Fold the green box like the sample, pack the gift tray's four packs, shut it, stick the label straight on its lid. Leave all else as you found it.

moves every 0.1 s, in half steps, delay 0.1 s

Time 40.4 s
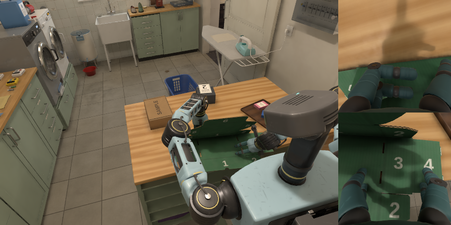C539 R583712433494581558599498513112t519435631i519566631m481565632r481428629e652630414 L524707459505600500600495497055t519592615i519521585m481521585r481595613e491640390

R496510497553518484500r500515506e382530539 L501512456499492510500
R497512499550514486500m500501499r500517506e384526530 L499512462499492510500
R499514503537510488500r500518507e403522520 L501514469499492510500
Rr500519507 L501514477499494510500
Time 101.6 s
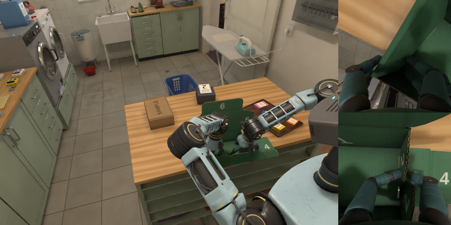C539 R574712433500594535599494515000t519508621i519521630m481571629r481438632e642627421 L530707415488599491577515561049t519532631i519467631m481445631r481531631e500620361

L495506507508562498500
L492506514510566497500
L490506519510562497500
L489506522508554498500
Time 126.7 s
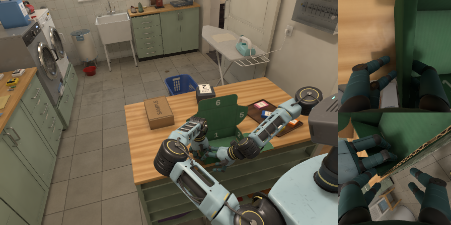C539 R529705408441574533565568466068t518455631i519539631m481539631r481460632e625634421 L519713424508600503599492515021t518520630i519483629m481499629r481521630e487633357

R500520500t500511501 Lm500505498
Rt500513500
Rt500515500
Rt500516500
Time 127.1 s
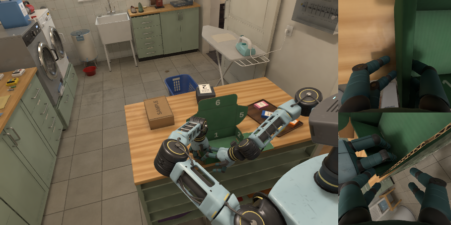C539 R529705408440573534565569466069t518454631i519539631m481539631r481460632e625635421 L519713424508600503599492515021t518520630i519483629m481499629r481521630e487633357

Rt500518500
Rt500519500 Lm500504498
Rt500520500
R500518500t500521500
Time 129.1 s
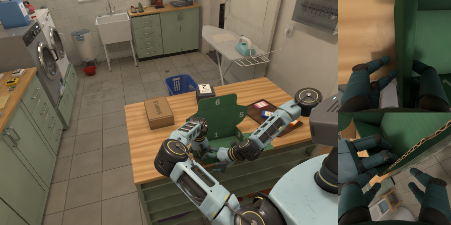C539 R529705408439571535564570467065t518458631i519539631m481539631r481460632e625636421 L519713424508600503599492515021t518520630i519483629m481499629r481521630e487633357

R502492499
R503482498e502476495
R510472494
R524462489 Lm500503499
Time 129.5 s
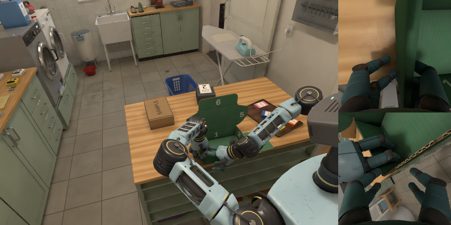C539 R528702408441573533565568466049t518474630i519539631m481539631r481460632e625632420 L519714424509600502599491515021t518520630i519483629m481500629r481522630e487633356

R539452487t501513497
R553440489t501492502
R566432491t500478504
R576428492t500477503e584456494
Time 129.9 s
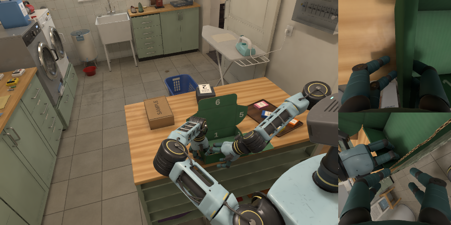C539 R534695407441575532566567465042t519481629i519539631m481539631r481460632e630628420 L519714425508600502599491515021t518520630i519483629m481499629r481522630e487633356

R587438504500496496500e597460489 L503500496500500504500
R604462522499488487500t500493500 L503498498503500514500
R619486541497480479500 L505498497504502523500
R629502551496476472500 L506498499504502528500
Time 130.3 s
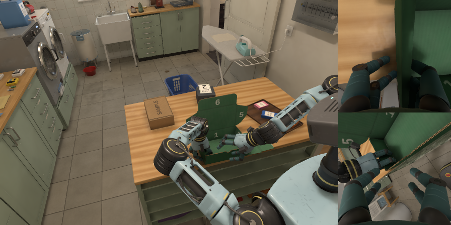C539 R551686410444578529571563468061t519462631i519539631m481539631r481460632e651622419 L519713424503600503599497514021t518520630i519483629m481499629r481522630e488631357

R631508555495474471500 L506498499505502529500
R631508555495472471500e629526460 L503500498505502529500m500504498r500497499
R630508553495472471500e617532455 L503500498506502527500
R630508553496472472500e608540451 L501500497504500519500
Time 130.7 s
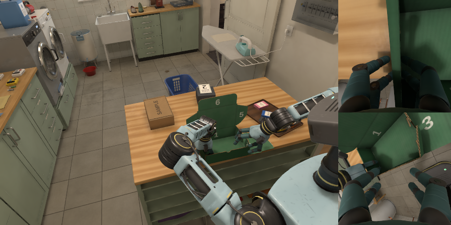C539 R573687419453586520584550478061t519461631i519539631m481539631r481460632e673626413 L520713425487599506598512513021t518520630i519483629m481499629r481522630e493627360

R631510555495472471500e592540451
R631512555497472470500
R630510556497472470500
R630510556497472470500
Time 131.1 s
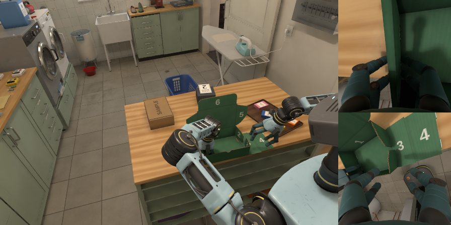C539 R594689428465593512593536491061t519461631i519539631m481539631r481460632e688633405 L520713425483598507598516514020t518520630i519483629m481499629r481521629e494627360

R613508547497476474500
R576506529496484481500
R537502514
hold
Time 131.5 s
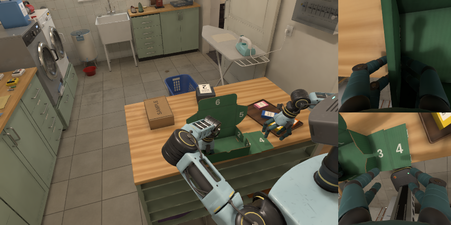C539 R608690433473596507596527500061t519461631i519539631m481539631r481460632e693637400 L520713425483598507598516514020t518520630i519483629m481499630r481521629e494627360

hold
hold
hold
Lt500494498i500509497m500513493r500488497
Lt500485494i500521490m500524483r500475490
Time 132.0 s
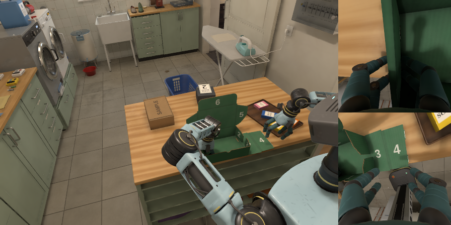C539 R609690434475597506597525501061t519461631i519539631m481539631r481460632e693637400 L520713425483598507598516514018t518519630i519484628m481499629r481521629e494627361

L498502497t500480491i500528485m500531476r500468484
L498502485500498500500t500483492i500521488m500532474r500469484
L497502470t500485493i500517491
L497502458500496500500t500486493
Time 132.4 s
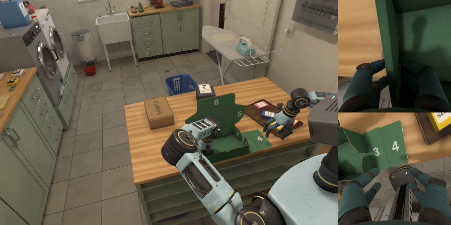C539 R609691434475597506597525501061t519461631i519539631m481539631r481460632e693637400 L520713424483598506598516514004t518514628i519494625m481499629r481519629e494627360

L497502454i500517490e488482482
L497502454500496500500m500532473e487482480
L498502455r500469484e482492480
L499502466e483502486
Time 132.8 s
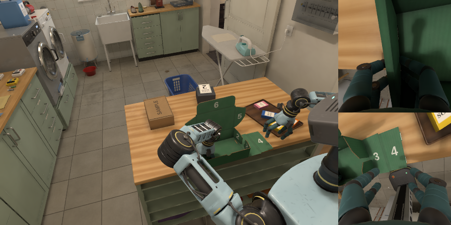C539 R609690434475597506597525501061t519461631i519539631m481539631r481460632e693637400 L519713417483598506597516516004t519514628i519494625m481499629r481519629e492624357

hold
L499502489
hold
hold
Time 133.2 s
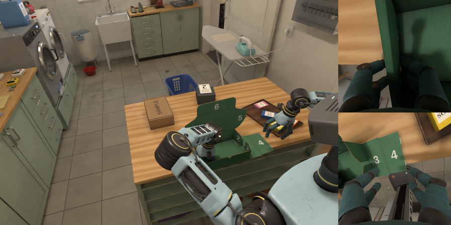C539 R609690434475597506597525501061t519461631i519539631m481539631r481460632e693637400 L519713414483598506597516517004t519514628i519494625m481499629r481519629e489624355

R533532481497506511500t500493500i500506500m500506500r500494500 Lt500490496i500513493m500526481r500476489
R568564466491510521500t500481500i500518500m500518500r500482500 Lt500496499i500504498m500509495r500491497
R594588455487516530500t500474500i500524500m500524500r500476500 Lt500501500i500499500m500499500r500501500
R604596449486518533500i500521499m500521499r500479499 Lt500503500i500497500m500497500r500503500
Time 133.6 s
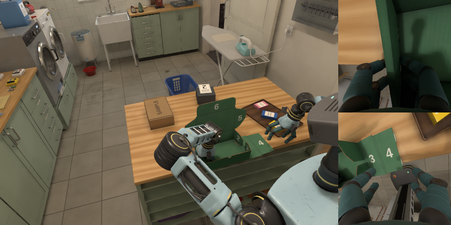C539 R617698431466594504594534495092t519444632i519553632m481553632r481447632e702647389 L519713414483598506597516517007t519515628i519493626m481498630r481520629e489624355

R606600448485518531500i500513499m500513499 Lt500505500i500495500m500495500r500505500
R600602449485518531500 Lt500520502i500477504m500469500r500520502
R570606457491522533500e519536370 L497500502504498500500t500521502i500471505m500461500r500529502
R537610468495526532500e511504416 L497498506508496498500t500516502m500470500r500532501
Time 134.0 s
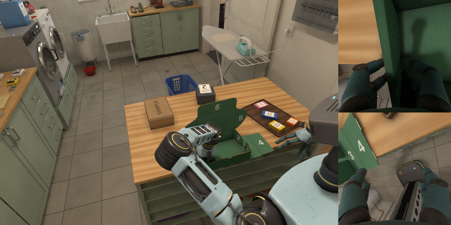C539 R632715423449586501585550483112t519434631i519566631m481566631r481435631e709660364 L519713414483598506597516517038t519530630i519476629m481476631r481529630e489624355

R504614479500530532500e507480467 L498498513510496497500t500511501m500485500r500530499
R484608488501530531500e505468509 L498500517511496496500t500507501r500525498
R470578496504524523500e501466538 L499500519511494496500t500505501r500518498
R463540503e497472552 L501500518514494497500t500503500
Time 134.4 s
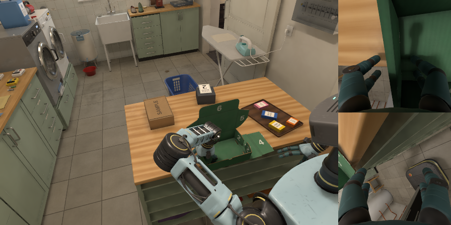C539 R631732421436576510571564471112t519434631i519566631m481566631r481434631e710656362 L519712416485598511597512520063t519541631i519462631m481461631r481556629e488624354

R455510505503508505500e496472555 L502498515514494497500t500499500r500489502
R453496506502506503500e494476554 L504496516514494497500t500493499i500509500m500510499r500484503
R463494504 L504496516512494498500t500484498i500522497m500523496r500469502
L506496515512496498500t500477495i500533491m500534491r500460496
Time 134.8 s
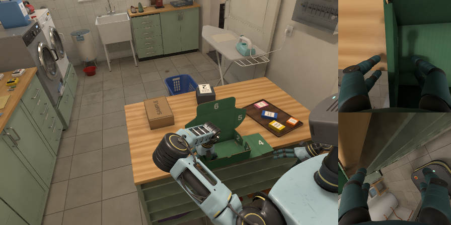C539 R625733422434574514568566469112t519434631i519566631m481566631r481434631e709653368 L520712419487598517597509523056t519538631i519466631m481465631r481550631e488624354

L507496517512496498500t500504501i500492501m500492501r500493500
L509494516511496496500t500512502
L511494516513494495500i500476504
L511496516511494496500i500488501
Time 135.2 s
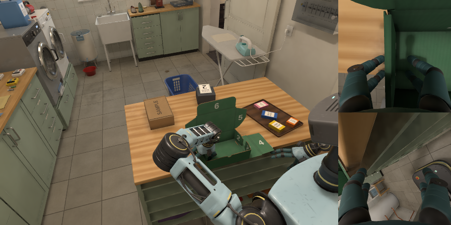C539 R623733422434574514568567469112t519434631i519566631m481566631r481434631e709652371 L521711423488597523596505527056t519538631i519466631m481465631r481536631e488624354

L509504511510496497500
R499498498 L503512505
L500518500
L499520498
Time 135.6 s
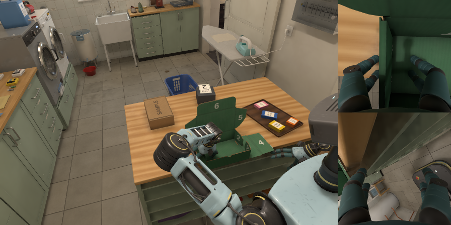C539 R623733422434574514568567469112t519434631i519566631m481566631r481434631e709652371 L522712424489596527596503529062t519539631i519461631m481461631r481538631e488624354

L499520498r500501500
hold
Lr500503501
hold
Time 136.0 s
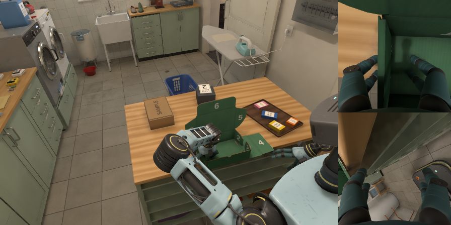C539 R623732422434574514568567469112t519434631i519566631m481566631r481434631e709652371 L523712425491596528596501529062t519539631i519461631m481461631r481537630e488625354

Lr500504502
Lr500505502
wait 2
Lr500506503
hold
Lr500507503
hold
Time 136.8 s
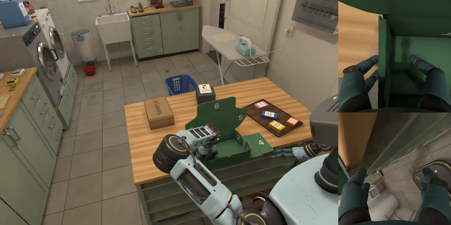C539 R623732422434574514568567469112t519434631i519566631m481566631r481434631e709652371 L523712425492596528596500529062t519539631i519461631m481461631r481537631e487625354

Lr500508502
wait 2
R494482501500502500500t500505500i500495500m500495500r500505500 Lr500509502
R487462501e503488494
R480434502498500497500i500495500m500495500r500505500
R473414506499494494500t500504500i500495500m500496500r500505500 Lr500510501
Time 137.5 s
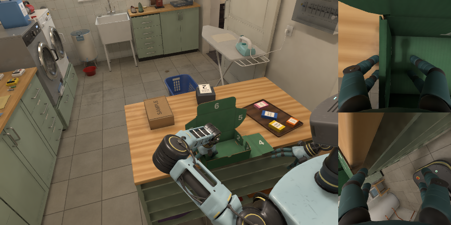C539 R622729422434574515567567468106t519439632i519562631m481562631r481439631e709651370 L523712424492596528596500529062t519539631i519461631m481461631r481537632e487625354

R459400525505488493500t500504500i500495500m500495500r500505500
R446400544515482494500i500496500r500505500 Lr500511501
R435406552523478501500t500503500i500496500m500496500r500505500
R427414550528472509500t500503499i500496500m500496500r500504500
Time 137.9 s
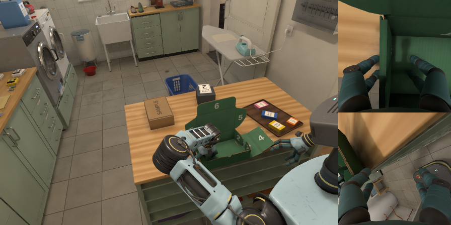C539 R617716425436576513571565473097t519444632i519557631m481557631r481444631e708650372 L523712424492596528596500529062t519539631i519461631m481461631r481537632e487625354

R416428547531466519500t500503499i500496500m500496500r500504500 Lr500511501
R405442544532460525500t500503500i500496500m500496500r500504500 Lr500511500
R396462540532454533500t500504500i500496500m500496500r500504500
R394478536527452535500t500505500i500496500m500496500r500504500
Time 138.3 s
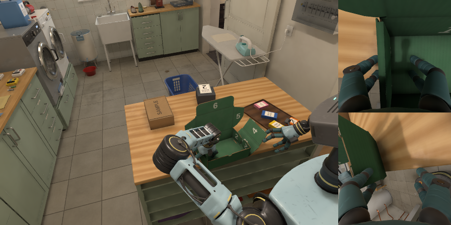C539 R603702434426566512567574501087t519449631i519552631m481552631r481451631e703650386 L523712425492596528596500529062t519539631i519461631m481461631r481543631e487626354

R399490529519452535500i500496500m500496500r500504500 Lr500505501
R407494522512454530500t500504500i500496500m500496500r500505500e433500593 Lr500503501
R418494509506464519500t500505500i500496500m500496500 Lr500501501
R426492495506474506500i500496500m500496500r500505500 L499516494r500499501
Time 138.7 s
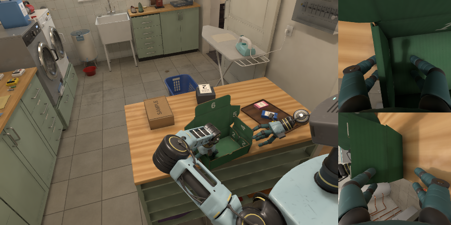C539 R587699437414551495548584526077t519455631i519548631m481548631r481453631e693650401 L523712425492596528596500529062t519539631i519461631m481461631r481546631e487625354

R432492476507488484500t500505500i500496500m500496500r500505500 Lr500497501
R435492461513500465500t500505500i500496500m500496500r500505500 Lr500496502
R442494461521512443500t500505500i500495500m500496500r500505500 Lr500495502
R454500471528520427500t500505500m500496500r500505500 Lr500494502
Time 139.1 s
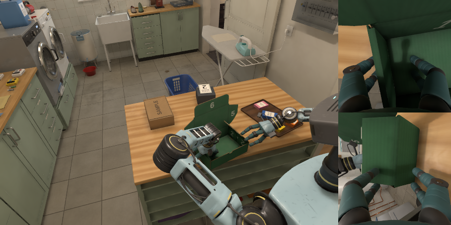C539 R576698434419559491553578533065t519462631i519544631m481544631r481459631e685644408 L523712425492596528596500530062t519539631i519461631m481461631r481545631e487625354

R471508489532524418500t500505500i500495500m500500499r500505500e391394552 Lr500493501
R479514500530526419500t500505500i500495500m500499500r500505500 Lr500492501
R486518508523524423500t500505500i500495500r500505500 Lr500491501
R491522512518522430500t500505500i500495500r500505500 Lr500490501
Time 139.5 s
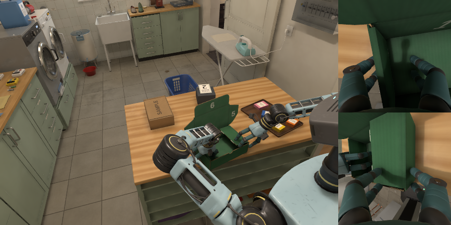C539 R572700431451587508583543536055t519467631i519538631m481545631r481466630e669628416 L523712425492596528596500529062t519539631i519461631m481461631r481544631e487625354

R493540516510520435500i500495500 Lr500491501
R494556517505516442500i500495500r500505502 Lr500491501
R495572519501514449500i500495500r500504503
R493508513499500503500t500505500i500499500 L493508513499500498500
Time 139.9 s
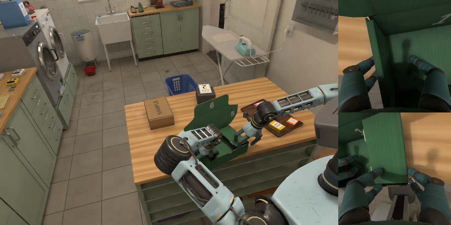C539 R572698431475596514593520531050t519468631i519534631m481544631r481465627e657623418 L523712423491595529596501529062t519539631i519461631m481461631r481540631e488625354

Rt500505500 Lr500493500
Rt500505500r500499505
Rt500505500
Rt500505500
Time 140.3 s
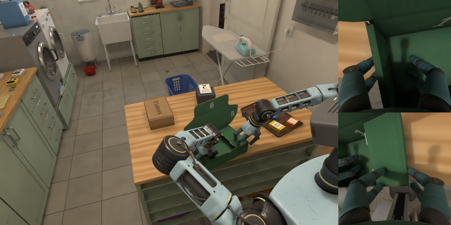C539 R571698432472595511592524531044t519473631i519534631m481544631r481466629e659625418 L523712425493596528596498529062t519539631i519461631m481461631r481537631e487626354

Rt500505500m500501500 Lr500497501
Rt500505500 Lr500498501
Rt500505500 Lr500498501
Rt500505500 Lr500499501
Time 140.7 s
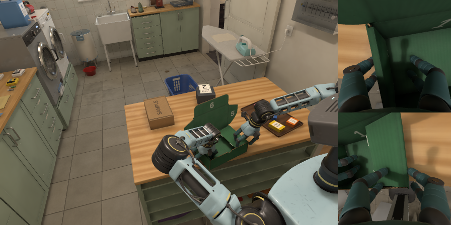C539 R571699432473595513593521531038t519480631i519534631m481545631r481465630e658624418 L523712425493596528596499529062t519539631i519461631m481461631r481536631e487625354

R501502497t500505500
Rt500505500 Lr500500501
R502502499t500506500i500499500 L499510498
R502500503t500506499i500500499 L499514498
